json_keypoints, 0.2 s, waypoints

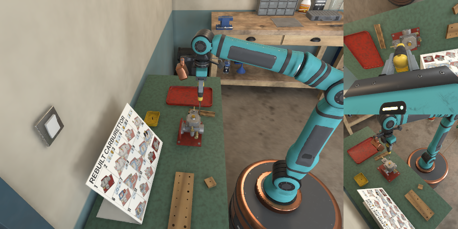R 575 32 290, 0 -1 -100, -28 96 -1, 31. Camera 338 846 871, 33 -67 -66, -91 -41 -4
{"arm": {"points": [575.6, 33.4, 409.5, 582.5, 7.9, 289.7, 568.2, 56.8, 289.4]}}

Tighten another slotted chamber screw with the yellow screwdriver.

{"arm": {"points": [576.1, 32.2, 406.5, 585.0, 13.5, 286.4, 566.2, 50.7, 286.5]}}
